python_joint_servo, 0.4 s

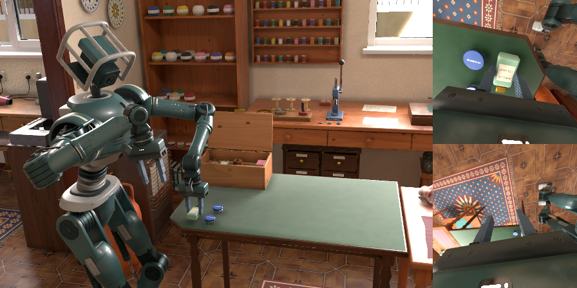R joints 105 76 -79 121 -80 102 -43, 377 -323 1132, 18 1 -98, -98 0 -18, 49. L joints 79 23 -111 107 -108 69 -5, 363 56 821, 0 0 -100, -100 6 0, 40. Torso joints 427. Base. Camera 959 -1574 1740, -27 90 -35, 96 27 -5
right.servo_j([1.836, 1.321, -1.380, 2.119, -1.401, 1.784, -0.755])
right.gripper.move(0.049)
left.servo_j([1.380, 0.408, -1.932, 1.861, -1.883, 1.211, -0.091])
left.gripper.move(0.040)
torso.move(0.427)
base.move(0.000, 0.000, 0.000)

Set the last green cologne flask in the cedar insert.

right.servo_j([1.835, 1.321, -1.381, 2.120, -1.401, 1.784, -0.754])
left.servo_j([1.495, 0.570, -1.885, 1.968, -1.776, 1.268, -0.185])
left.gripper.move(0.034)
